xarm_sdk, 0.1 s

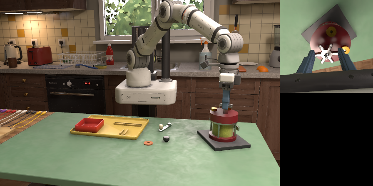R 580 424 154, 0 0 -100, -97 22 0, 51. Base. Camera 1568 271 438, -96 -17 -24, -17 99 -2
arm.set_servo_cartesian([580.1, 423.8, 153.6, 179.8, -0.3, -102.9])
arm.set_gripper_position(393)
base.move(0.0, 0.0, 0.0)

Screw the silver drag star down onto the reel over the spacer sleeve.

arm.set_servo_cartesian([581.5, 424.5, 153.3, 180.3, -0.3, -133.9])
arm.set_gripper_position(316)
base.move(0.1, 0.0, 0.0)
